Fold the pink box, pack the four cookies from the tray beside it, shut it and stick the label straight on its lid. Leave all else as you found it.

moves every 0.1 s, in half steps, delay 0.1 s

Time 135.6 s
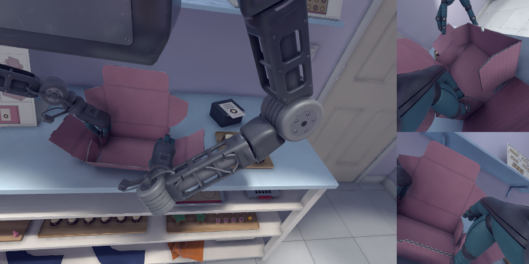C540 R482635373485579559516443581096t515488623i521604625m504606625r488607622e557561348 L428642401501597525400500502000t515461624i517449625m506455562r490457556e334549360

R505494532472496500500
R504492534470494499500
R503494537471494502500
R504496536474494501500
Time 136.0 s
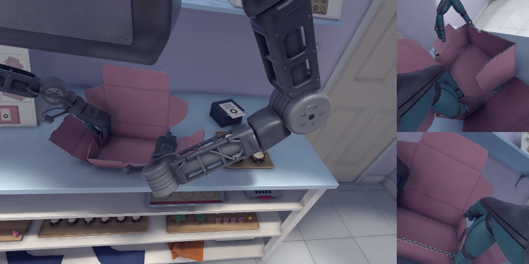C540 R483634379484589542514460591096t515488623i521604625m504606625r488607622e564556353 L429642401501597525400501502000t515461624i517449625m506455562r490457556e334549360

R504498536478494502500
R501498530482496502500
R501500520489498500500
hold
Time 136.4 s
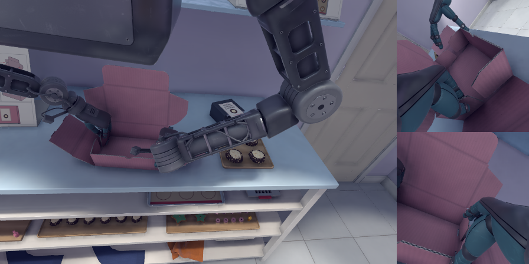C540 R483634384482594530511472595096t515487623i521604625m504606625r488607622e568552357 L429642401501597525400501502000t515461624i517449625m506455562r490457556e334549360

hold
L498508499
Lt505478490i504521490
R500502504497498501500t500501500
R501504513494496500500
R502504522491496501500
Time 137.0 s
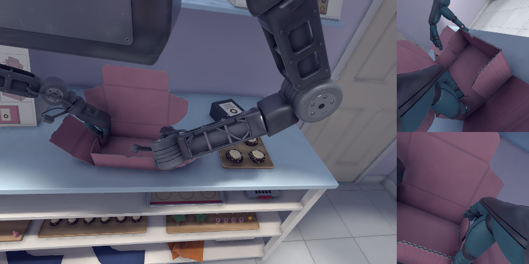C540 R483634384481594528510473596096t515487623i521604625m504606625r488607622e569551357 L429642401501597525400501502000t516461624i517449625m506455562r490457556e334549360

R502504524491496501500e507490522
R503506520487496501500
R504510518478494500500t500502501
R503510514478494500500
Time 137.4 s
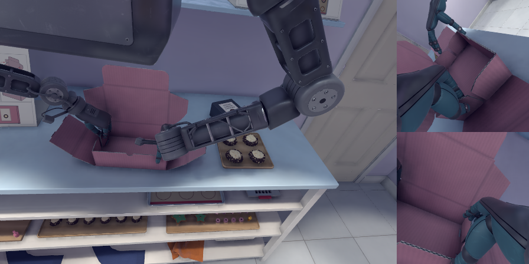C540 R484635388480596520508482598096t515487622i521604625m504606625r488607622e571549361 L429642401501597525400501502000t516461624i517449625m506455562r490457556e334549360

hold
hold
Rt500503501m500500501
R500502500
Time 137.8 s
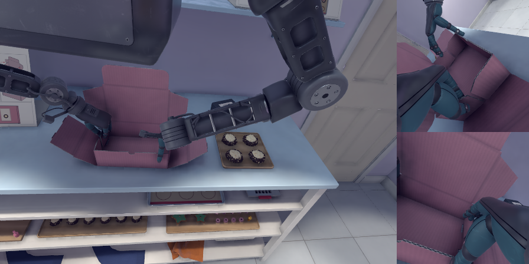C540 R484636389480597512505489599096t515487623i521604625m504607625r488607622e572548363 L429642401501597525400501502000t516461624i517449625m506455562r490457556e334549360

R500504500498500499500
R499508502489498500500
R500510506480496501500
R501512509476496502500t501502501
R499514508474496501500
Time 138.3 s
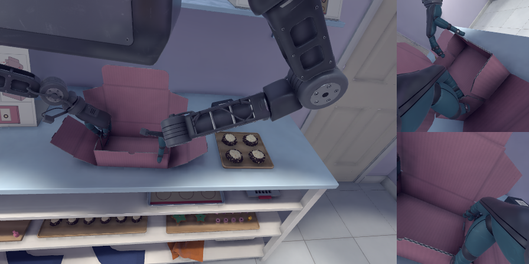C540 R484638389479598503503498600096t514488623i521604625m506606626r487608621e573546365 L429642401501597525400501502000t516461624i517449626m506455562r490457556e334549360

Rm497500499
R501506503r501498500
R501504498497500501500
Rm496501500r502497501
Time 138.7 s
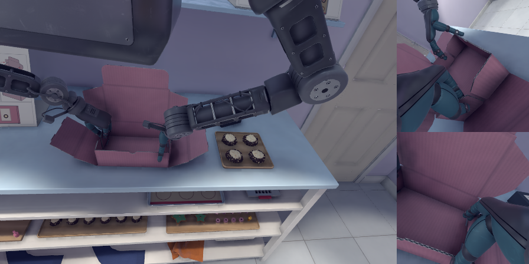C540 R483639390479598494501506600096t515488623i521604625m506606625r486609621e573545366 L429642401501597525400501502000t516460624i517449626m506455562r490457556e334549360

hold
Rm496501500r503496501
R502506501496500500500t501502500m495501500r503496501
R502506501493500502500
R502506501r503496502
Rt501500500r504495502
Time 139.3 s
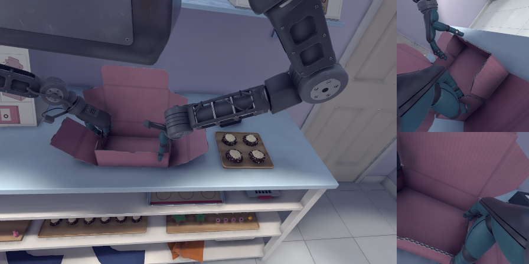C540 R483639390479598492501508600096t515490623i521604625m505606625r486608621e573545366 L429642401501597525400501502000t516460624i517449626m506455562r490457556e334549360

Rm495502500
Rt501501500
Rm494502499r505495501
Rt500502500
Rt500502500
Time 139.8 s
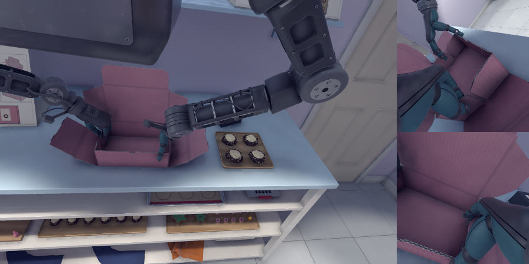C540 R483639390479598493501508600096t516491623i521604625m505605625r486608621e573545366 L429642401501597525400501502000t516460624i517449626m506455562r490457556e334549360

Rm493503499r505494501
Rt500502500
Rt500502501r506494502
Rr506494502
Rt499501501
Rm493503499
Rr507493501
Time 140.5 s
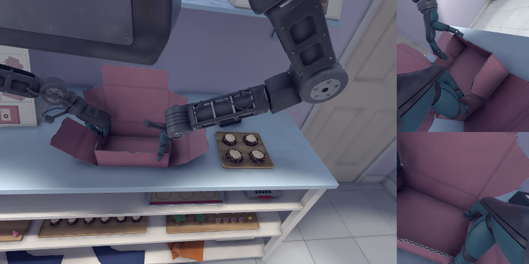C540 R483639390480598493501508600096t515491623i521604625m505606625r486608621e573545366 L429642401501597525400501502000t516460624i517449626m506455562r490457556e334549360

Rt500501499m492503499
Rm492504499
Rr507492502 Lt504479491i505522489
Rr508492502
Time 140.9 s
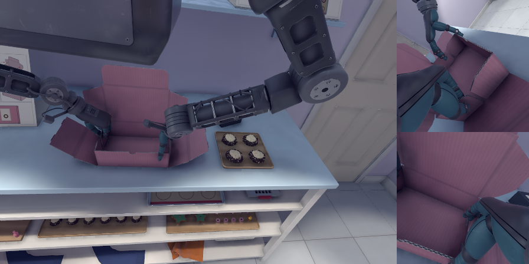C540 R483639390480598493500508600096t516492622i521604625m505606625r486608621e573545366 L429642401501597525400501502000t516460624i517449625m506455562r490457556e334549360

hold
Rt500500501
Rm491503499
Rr508491502
Rr509491502
R502508501495502502500
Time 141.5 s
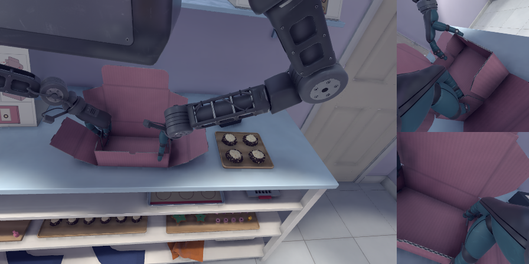C540 R483639390480598493500508600096t516490623i521604625m505606626r486608621e573545366 L429642401501597525400501502000t516460624i517449625m506455562r490457556e334549360

Rt500502501
Rt500502500r509490502
Rm490504499
hold
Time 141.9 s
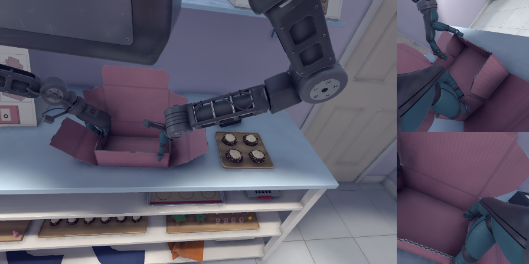C540 R483639390480598493501508600096t516492623i521604625m505606626r486608621e573545367 L429642401501597525400501502000t516460624i517449625m506455562r490457556e334549360

R503508499r510490502
hold
Rt500501501m490503498
hold
Rr510489502
Rm489504498
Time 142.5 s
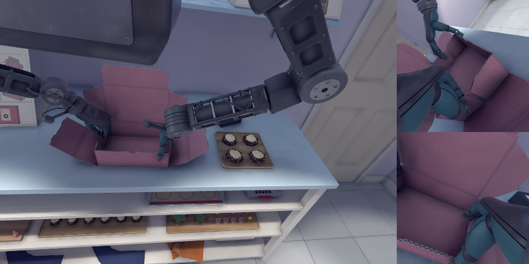C540 R483639390480598493501508600096t515491623i521604625m505606626r487608621e573545367 L429642401501597525400501502000t516460624i517449625m506455562r490457556e334549360

Rt500501500
hold
Rr511488502
hold
Rm488504498
hold
Rm488505498
hold
Le506508483
Rr512487502 Le515516461
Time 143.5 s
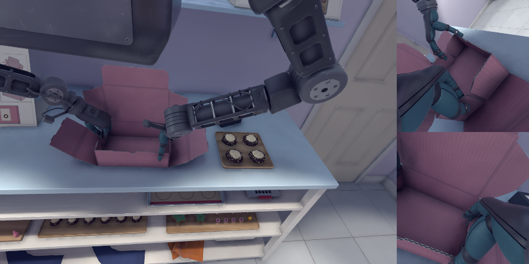C540 R483639390480598493501508600096t516492623i521604625m505606625r487608621e573545367 L429642401501597525400501502000t516460624i517449625m506455562r490457556e335550359

Rm487505498 Le520522446
L497506497e524524441
Le530526437
L499506497e537526435
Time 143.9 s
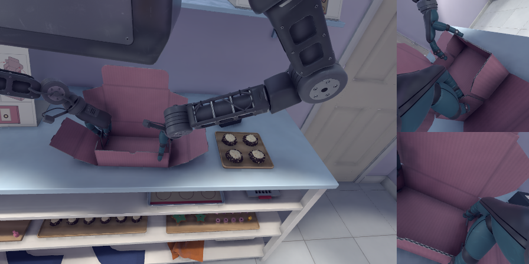C540 R483639390480598493501508600096t516492623i521604625m505606626r487608621e573545367 L429642401501597525400501502000t516460624i517449625m506455562r490457556e339554348

Rr512486502 Le542524433
Rm487505497 Le549524433
L500506496e558524432
Rm486505497 Le564522432
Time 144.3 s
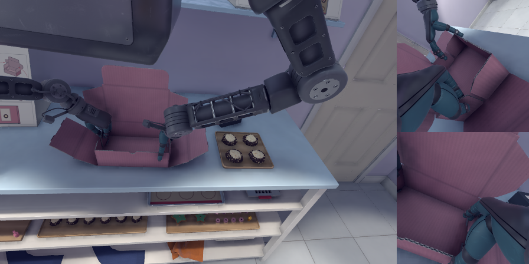C540 R483639390480598493501508600096t516492623i521604625m505606625r487608621e573545367 L429642402501597525400500502000t516460624i517449625m506455562r490457556e348559335

Le574520434
Le582518437
Rr513485501 L500506496498500499500e588516441
Le594514448
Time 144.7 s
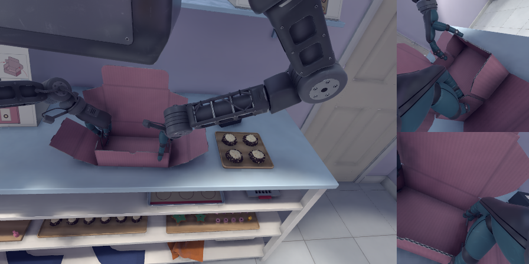C540 R483639390480598493500508600096t516492623i521604625m505605625r487608621e573545367 L429642402501597525400500502000t516460624i517449625m506455562r490457556e363562322

L500506494e578508463
Rr513485502 Le543504482
Rm485506498
hold
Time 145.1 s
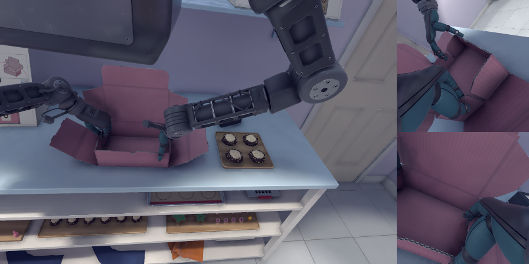C540 R483639390480598493500508600096t515492623i521604625m505605625r487608621e573545367 L428642402501597525400500502000t516460624i517449625m506455562r490457556e373563317

Rr513484502
Rm485506497
Lt503480492i504522490
Rr514484502 Lt501490497i502511496
Lt500501500i500499500
Rr514483503 Lt500502500i499498500
Rm484505497 Lt501502500i500498500
hold
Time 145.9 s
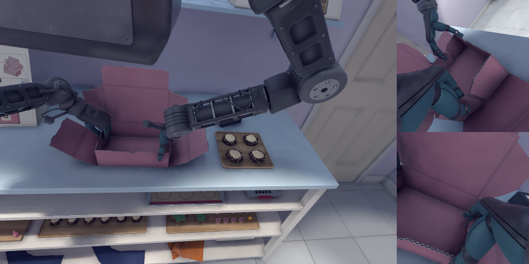C540 R484639390481598493500508600096t515492623i521604625m504607626r487608621e573545367 L429642401501597525400500502000t515462624i516446626m506455562r490457556e373563317

hold
Lt500501500i500497499
Li499496499
Rr513483502 Li499497500
Rt501500500
